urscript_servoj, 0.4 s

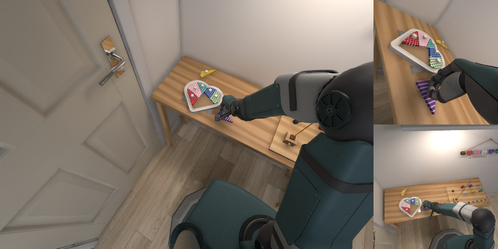R joints -39 24 130 -10 0, 419 314 28, 0 0 -100, 77 63 0, 7, tips 15 34 125, 24 56 126, 7 57 126. Torso joints 487. Camera -9 211 689, 37 28 -89, 59 -80 0
servoj([-0.6867, 0.4146, 2.2611, -0.1782, 0.0019])
rq_move(235)
set_thumb([0.015, 0.034, 0.125])
set_index([0.024, 0.056, 0.126])
set_middle([0.007, 0.057, 0.126])
set_torso([0.487])

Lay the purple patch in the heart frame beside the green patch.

servoj([-0.7070, 0.3388, 2.2181, -0.0581, -0.0030])
rq_move(255)
set_thumb([0.016, 0.041, 0.123])
set_index([0.023, 0.056, 0.125])
set_middle([0.007, 0.054, 0.124])
